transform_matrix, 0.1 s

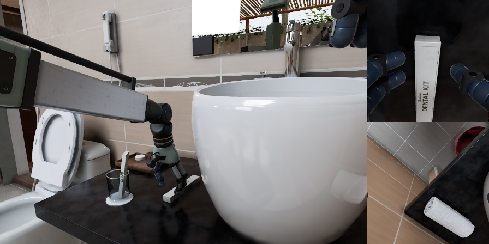R 591 46 420, 0 0 -100, 0 100 0, 126, tips 0 -75 146, 12 74 147, -12 74 147. L 526 641 47, 11 9 -99, -65 76 0, 47, tips 0 33 145, 12 -32 147, -12 -32 147. Camera 407 -33 382, 24 95 -18, 97 -25 -3
right matrix: -1.000 0.000 -0.001 0.591 0.000 1.000 -0.002 0.046 0.001 -0.002 -1.000 0.420; gripper: 0.126; thumb: 0.000 -0.075 0.146; index: 0.012 0.074 0.147; middle: -0.012 0.074 0.147
left matrix: -0.754 -0.649 0.105 0.526 -0.642 0.761 0.092 0.641 -0.140 0.002 -0.990 0.047; gripper: 0.047; thumb: 0.000 0.033 0.145; index: 0.012 -0.032 0.147; middle: -0.012 -0.032 0.147

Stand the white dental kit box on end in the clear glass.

right matrix: -1.000 0.000 0.000 0.591 0.000 1.000 -0.001 0.046 0.000 -0.001 -1.000 0.420
left matrix: -0.752 -0.650 0.105 0.526 -0.644 0.760 0.090 0.640 -0.138 0.001 -0.990 0.032; gripper: 0.040; thumb: 0.000 0.029 0.145; index: 0.012 -0.029 0.146; middle: -0.012 -0.029 0.146
